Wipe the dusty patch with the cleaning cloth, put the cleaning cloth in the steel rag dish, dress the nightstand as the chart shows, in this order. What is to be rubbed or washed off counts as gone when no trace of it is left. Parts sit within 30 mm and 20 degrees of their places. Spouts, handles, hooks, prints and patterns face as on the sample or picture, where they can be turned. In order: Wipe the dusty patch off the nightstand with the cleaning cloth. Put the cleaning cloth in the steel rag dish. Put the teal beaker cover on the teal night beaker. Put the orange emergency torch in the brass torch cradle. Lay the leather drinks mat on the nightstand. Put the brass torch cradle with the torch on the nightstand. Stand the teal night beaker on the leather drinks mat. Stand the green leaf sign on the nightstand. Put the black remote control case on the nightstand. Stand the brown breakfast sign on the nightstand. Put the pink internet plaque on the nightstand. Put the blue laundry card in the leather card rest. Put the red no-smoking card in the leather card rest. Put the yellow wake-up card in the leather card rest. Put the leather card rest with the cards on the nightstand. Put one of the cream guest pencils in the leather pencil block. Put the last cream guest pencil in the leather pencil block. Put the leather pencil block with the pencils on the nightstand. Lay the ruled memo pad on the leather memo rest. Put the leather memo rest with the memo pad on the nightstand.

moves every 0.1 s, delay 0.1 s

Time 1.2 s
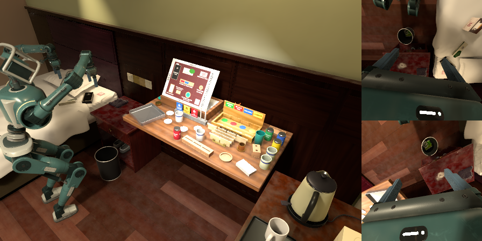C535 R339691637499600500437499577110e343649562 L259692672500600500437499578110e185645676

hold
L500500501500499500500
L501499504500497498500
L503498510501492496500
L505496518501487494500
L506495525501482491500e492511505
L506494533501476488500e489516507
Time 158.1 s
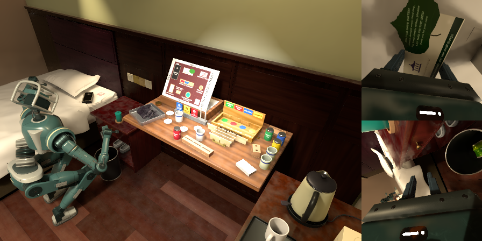C535 R337814644465555576523584450030e353808527 L154792757499600503532503405081e169752682

B460483429
B458482425
B458482425
B460483428
B463484434
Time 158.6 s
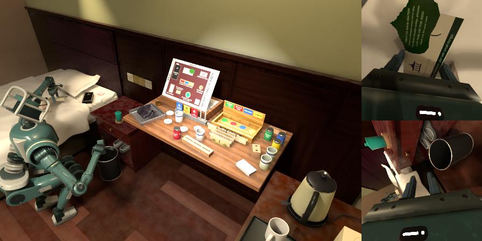C535 R344814592488555583508584446030e328808479 L201792752499600504503504400081e192752678

B468486442
B474488453
B482492467
B490495481
B498499491
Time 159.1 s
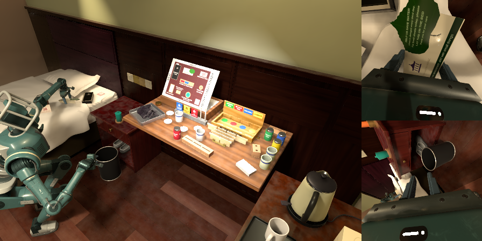C535 R342814565501555584500584445030e308808455 L224792745500600504488504401081e204752672

B507504488
B515509475
B523513459
B529517446
B534519436
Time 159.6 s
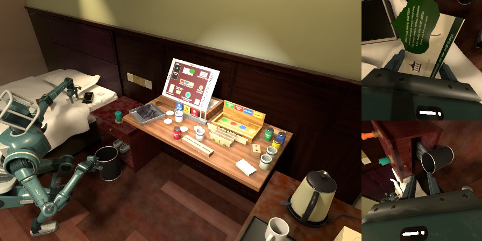C535 R348814561509555583495584446030e305808455 L247792751501600504479504402081e225752682

B538521429
B541522425
B541522425
B539521429
B535519435
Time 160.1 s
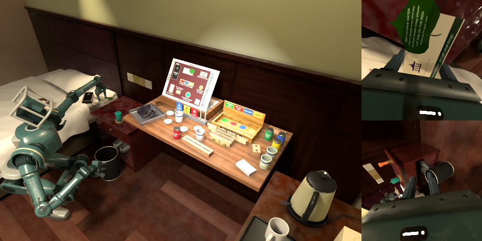C535 R367814545532555577479584449030e296808455 L325792756501600503452503412081e280752696

B530517443
B524514455
B517510469
B508505484
hold
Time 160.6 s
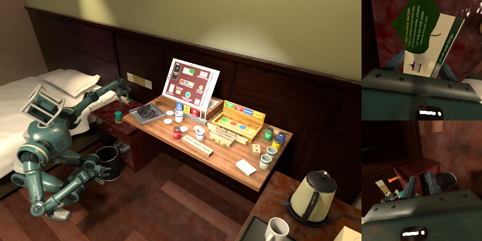C535 R375814535543555572472584453030e291808457 L364792750502600503439503421081e311752697

hold
hold
hold
L500501500
L499505500
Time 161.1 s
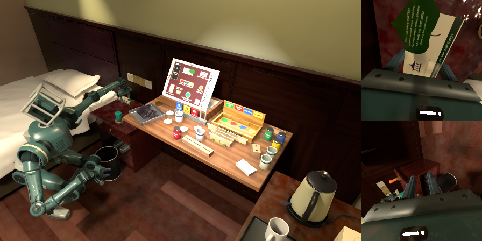C535 R375814535543555572472584453030e291808457 L364793750502600503440504420081e310752697

L498511501
L496520502
L495528503
L496532503500501500500
L498531501
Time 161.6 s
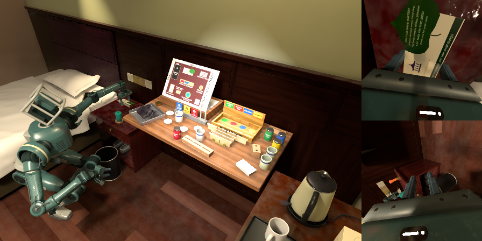C535 R375814535543555572472584453030e291808457 L362804751502600503439504421081e307754698

L499527500
L499523500
L500517500
L500511500
hold
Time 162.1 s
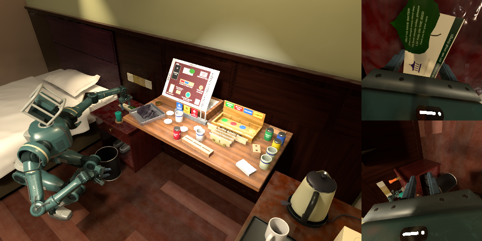C535 R375814535543555572472584453030e291808457 L362815751502600503439504421081e306756698

L500501500
hold
hold
L500501500500500500514
hold
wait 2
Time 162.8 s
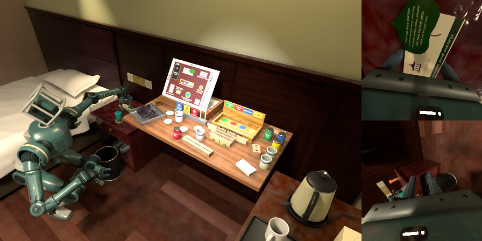C535 R375814535543555572472584453030e291808457 L362815751502600503439503421095e306756698

L500496501
L500490501
L500481500
L500472499
L500472499500499500500
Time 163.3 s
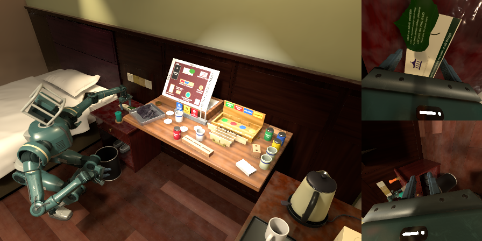C535 R375814535543555572472584453030e291808457 L362809751502600503439504421095e306755698

L500481499500497499500
L500490499500494498500
L500497498501490496500
L501500496501486494500
L500501496501484492500
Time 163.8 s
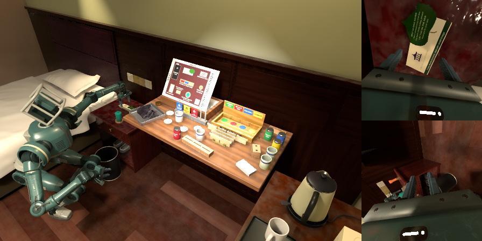C535 R375814535543555572472584453030e291808457 L362802750507600505451508413095e301755700

L500501496500482492500
L500501496500482492500
L500500496501482492500
L499500496501482491500
L500501496500482491500e479504501
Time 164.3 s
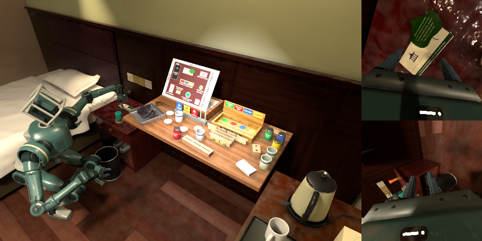C535 R375814535543555572472584453030e291808457 L362802748518598510480513403095e289755701

Re501502500 L500501496500482492500e481505500
L500500497501482492500e482503499
L499499497501482491500
L499501497500482492500
L499500497500482492500
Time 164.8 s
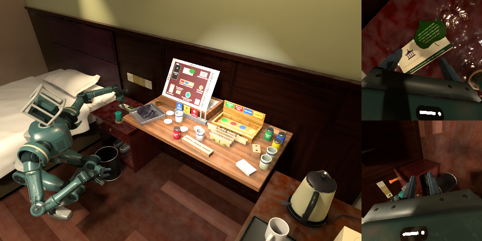C535 R375814535543555572472584453030e291809457 L361803746529594519515515402095e279756701

Re500499500 L499500496500482492500e486504498
L499500497501482492500
L499500497501482492500
L498500497501482492500
L499500497500486493500
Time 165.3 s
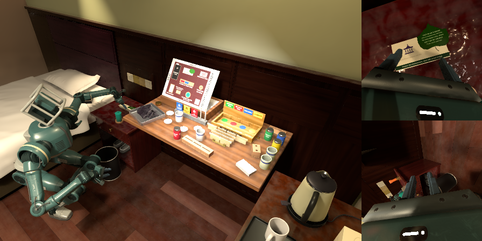C535 R375814535543555572472584453030e291808457 L361803744534589530548511413095e272757700

hold
hold
L500500500500500500500
hold
hold
L499500499500493497500
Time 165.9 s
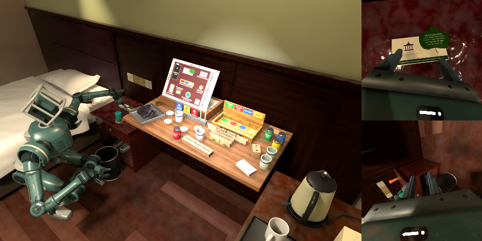C535 R375814535543555572472584453030e291808457 L361803744535587533556509418095e271757700

L498500498501485493500
L498500497501482492500
Re500499500 L498500497501484493500e495504499
L499501498500488494500
L499503498500491496500
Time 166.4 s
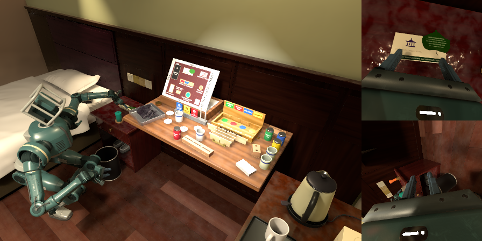C535 R375814535543555572472584453030e291808457 L360803743536583544576501436095e268758699

L499509498500495498500
L498513497
L496512496
L494511494
L494511493
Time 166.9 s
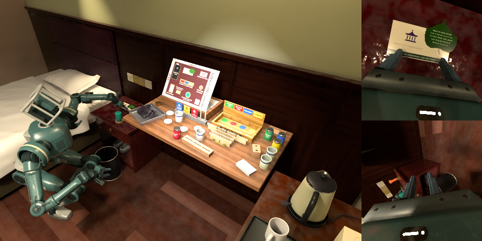C535 R375814535543555572472584453030e291808457 L358809740535582545579500439095e266758699

L495511493
L498509496
L500507500
L506504508
L511501515
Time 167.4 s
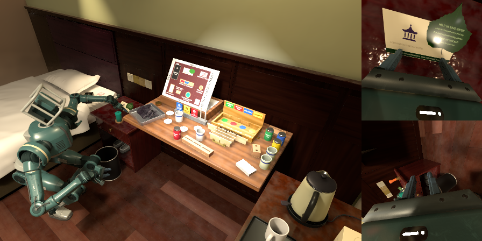C535 R375814535543555572472584453030e291808457 L359812741535582545579500439095e266758699

L514500518
L514500519
L514500518
L514499518
L515499518
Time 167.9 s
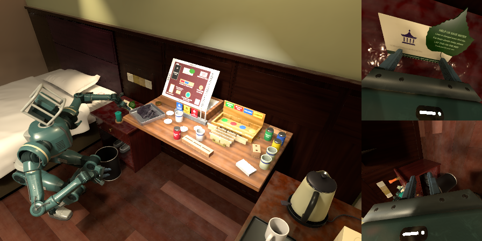C535 R375814535543555572472584453030e291808457 L366812751535582545579500439095e276757701

L515500519
L514500519
L513500518
L512500516
L510500513
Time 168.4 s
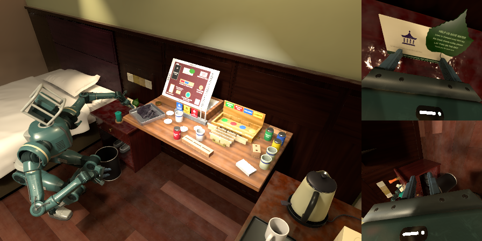C535 R375814535543555572472584453030e291808457 L373812759535582545579500439095e287757701

L505500507
hold
hold
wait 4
L499495499
L497488498
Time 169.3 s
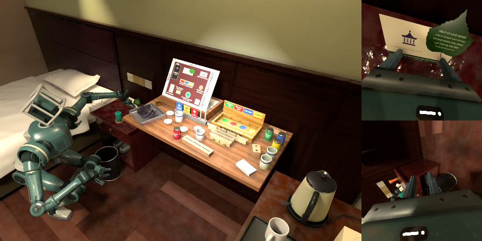C535 R375814535543555572472584453030e291808457 L374811761535582545579500439095e289757701

L496478495
L495470493e490503499
L495464492e490504500
L494464492
L497466490500499500500
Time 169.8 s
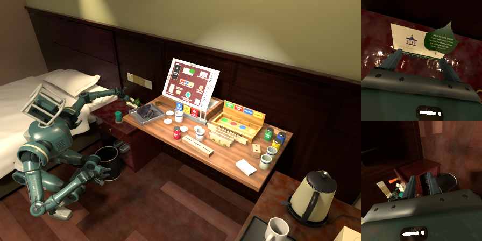C535 R375814535543555572472584453030e291808457 L371798758535582545579500439095e284757701

L500470488501499500500
L509477482502498499500
L517483476502497498515
L525487469503497498500
L529488464504496498500
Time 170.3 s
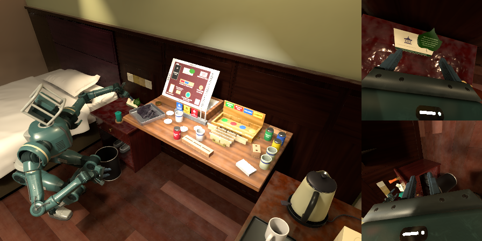C535 R375814535543555572472584453030e291808457 L377784747535579550582500442107e287756701

L532488461504496498500
L532488461504496497500
L532489462504496497500
L532488462504496497500
L530488464504496498500
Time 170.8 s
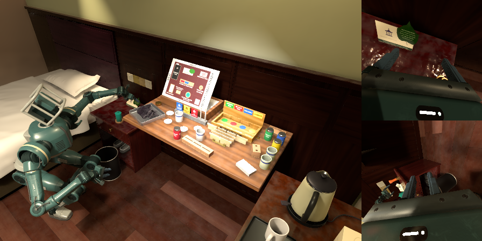C535 R375814535543555572472584453030e291808457 L392778728535574557585500448110e302754699

L525490469503497498500
L518494478502498498500
L511496486501498499500
L505498494
hold
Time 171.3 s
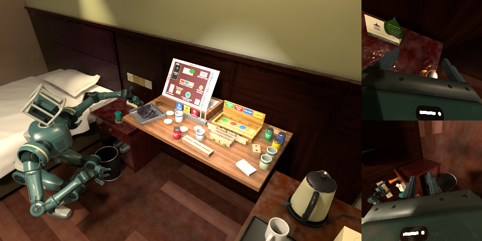C535 R375814535543555572472584453030e291808457 L402774715534571562588500453110e313753696

hold
hold
B498499504
B492498517
B484497534
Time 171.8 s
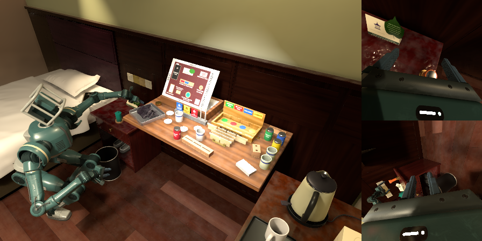C535 R374814538541555573473584452030e292808457 L396774719532571563589500455110e309753697

B476495550
B470493561
B468492567
B468492567
B471493562
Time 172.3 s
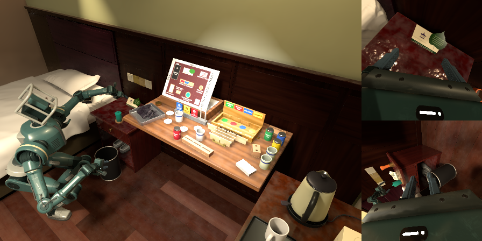C535 R362814561523555580485584447030e300808463 L342774743517571569597500477110e265753701

B475495552
B482496538
B491498520
B498500507
B502503504
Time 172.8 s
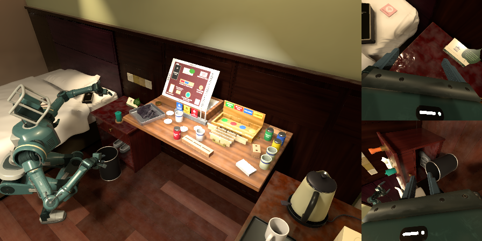C535 R355814569515555582490584446030e304808467 L318774749510571570599500486110e241753699

B503505509
B503507513
B502507513
B502506511
B501503507
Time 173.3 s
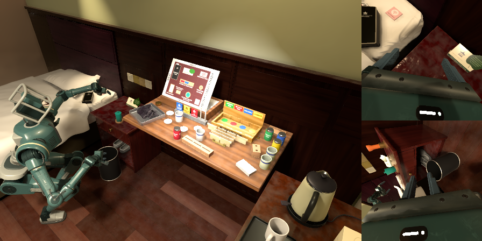C535 R356814578512555583492584446030e309808473 L311774755507571570600500490110e236753702

hold
hold
B500500501
B501501502
B501502502
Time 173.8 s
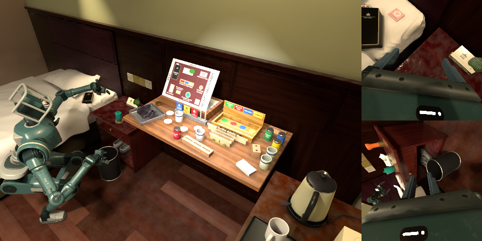C535 R356814578512555583493584446030e310808474 L310774756507571570600500491110e235753703

B501502503
B500502504
B500502504
B501502504
B501503505
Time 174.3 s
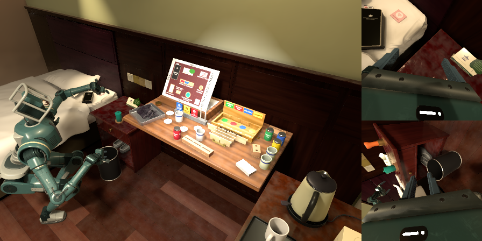C535 R355814581511555583493584446030e311808476 L308774758506571570600500492110e233753704

B501503506
B501503507
B502503507
B502504507
B502504507
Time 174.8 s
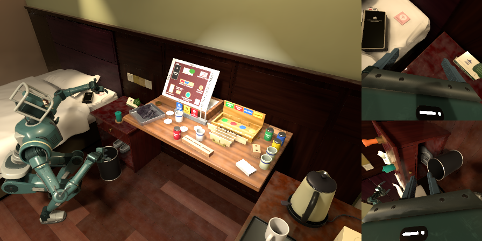C535 R355814586508555583495584446030e313808480 L303774761504571570600500494110e230753705

B501504508
B501504508
B501504508
B502505509
B502505509
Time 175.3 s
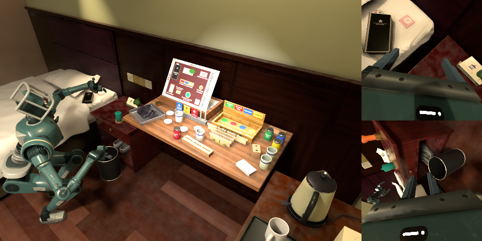C535 R355814592506555584496584445030e316808484 L297774766502571571600500498110e226753707

B502505509
B502504509
B502504509
B502505509
B502505509
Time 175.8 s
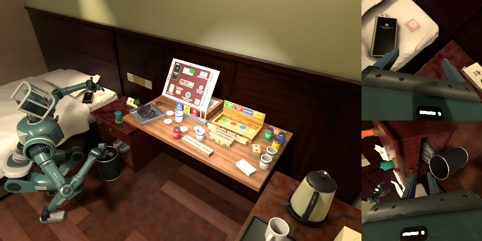C535 R354814598503555584498584445030e319808489 L291774770500571571600500501110e222753709

B502505509
B501504509
B501505509
B502505509
B502504509
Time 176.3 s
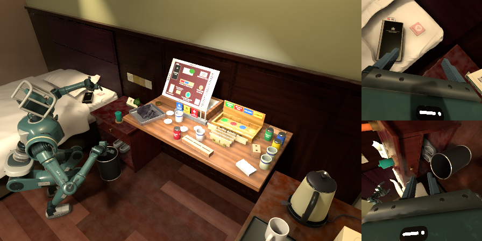C535 R353814604500555584500584445030e321808495 L284774774497571571600500504110e217753711

B502504508
B501504508
B501504508
B501503507
B502503506
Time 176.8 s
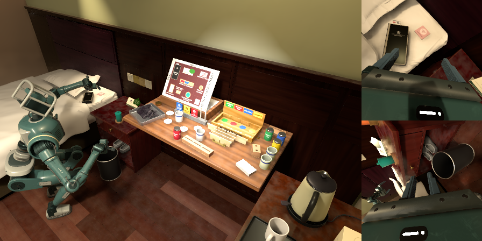C535 R352814610498555584502584445030e324808499 L278774777495571570600500507110e213753712

B502503506
B501504506
B501503506
B501503505
B501502504
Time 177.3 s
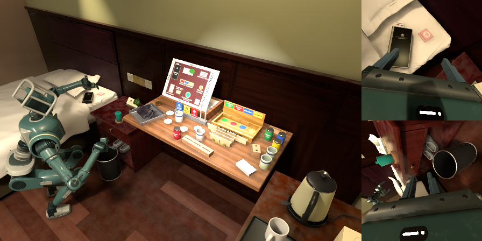C535 R352814614496555584503584445030e325808503 L274774780494571570600500509110e210753714

B501502504
hold
B500501503
hold
B500501502
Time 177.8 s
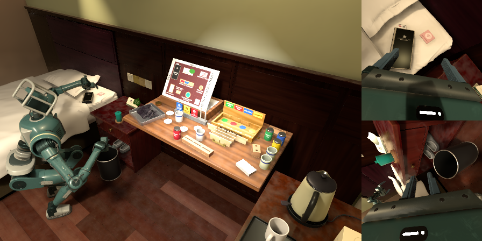C535 R351814616495555584503584445030e326808504 L272774781493571570599500510110e209753714

hold
B501503505
B504509517
B506516530
B507518535
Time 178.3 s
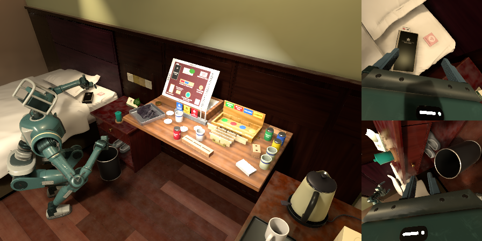C535 R348814627490555583507584446030e329808512 L259774787489571570599500516110e202753716

B505514528
hold
hold
L501499499
hold
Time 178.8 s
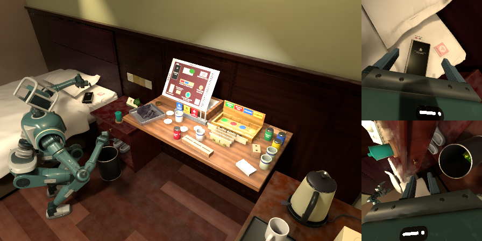C535 R346814633487555583508584446030e332808520 L252774790486571569598500520110e195753718

hold
hold
L500505500
L500511500
L499522500
L499530500
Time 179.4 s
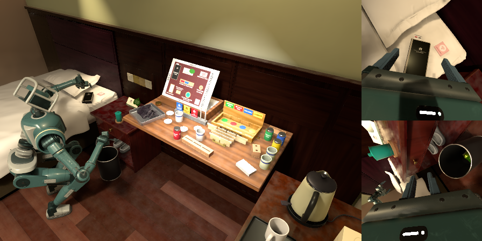C535 R346814633487555583508584446030e332808520 L252777790486571569598500520110e195754717

L499535500
L499533501
L499526500
L499516500
L499507500
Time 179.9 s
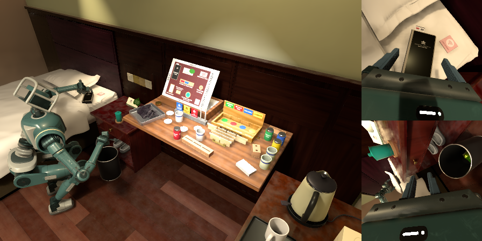C535 R346814633487555583508584446030e332808520 L251793790486571569598500520110e193756717

hold
L500500500
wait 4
L501499500
hold
hold
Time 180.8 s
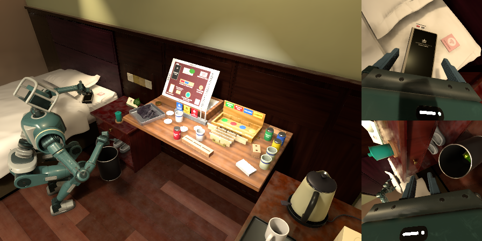C535 R346814633487555583508584446030e332808520 L252794790486571569598500520110e193756717

hold
L500504503
L500509506
L499517508500501500500
L499521509
L499523509
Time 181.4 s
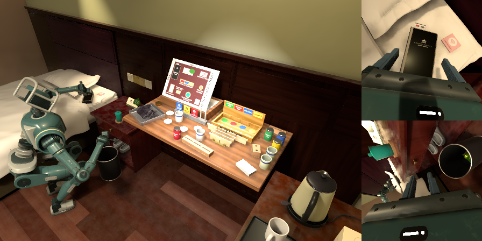C535 R346814633487555583508584446030e332808520 L251799793487571569598500519110e194757717

L499522508
L499518506
L499512504
L499506502
hold
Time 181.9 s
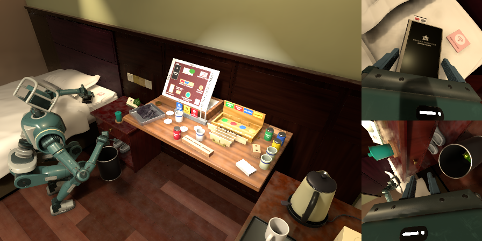C535 R346814633487555583508584446030e332808520 L251808796487571569598500519110e196758718

hold
L500499500500500500460
L500499500500500500460
L500500500500500500460
L500500500500500500460
